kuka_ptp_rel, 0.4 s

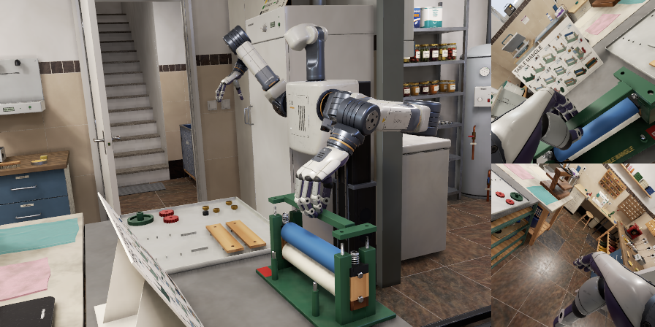R joints 148 15 74 104 68 95 57, 194 -595 380, 0 0 -100, 100 0 0, 96, tips 15 -12 123, 21 106 124, 4 106 125, -13 107 122, -28 104 102. L joints 115 95 -106 74 100 -63 -24, 459 684 201, 0 0 -100, -100 0 0, 19, tips 16 -29 124, 21 -63 125, 4 -63 126, -12 -62 122, -28 -59 109. Torso joints 745. Base. Camera 914 1488 501, -34 -92 -20, -93 36 -6

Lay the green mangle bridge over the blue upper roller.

L: PTP_REL {A1 -0.43, A2 -0.46, A3 -0.48, A4 -1.07, A5 1.06, A6 0.49, A7 -0.11}
L: GRIP(3.6)
